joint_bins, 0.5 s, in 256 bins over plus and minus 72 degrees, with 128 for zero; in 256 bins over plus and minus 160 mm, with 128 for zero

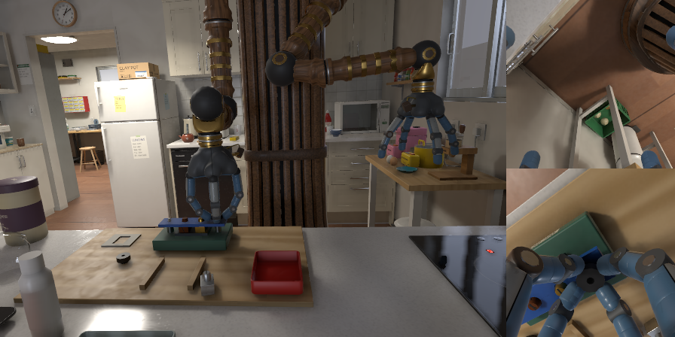R joints -15 0 13 100 0 -100 -7, 538 -224 942, 0 0 -100, 99 16 0, 27, tips 0 -23 178, 23 0 178, -1 23 177, -23 -1 178. L joints -64 47 130 132 -35 -96 9, 338 381 1044, 0 0 -100, 0 -100 0, 195, tips 0 110 179, 110 0 179, 0 -110 179, -110 0 179. Torso joints 665. Camera 1289 -91 1231, -97 -4 -22, -3 100 -5

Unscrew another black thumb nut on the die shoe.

129 128 127 128 128 128 38 15 128 128 128 128 127 128 128 128 128 128 129 129 128 128 128 128 128 128 128 255 128 128 128 128 128 128 128 128 128 128 128 128 128
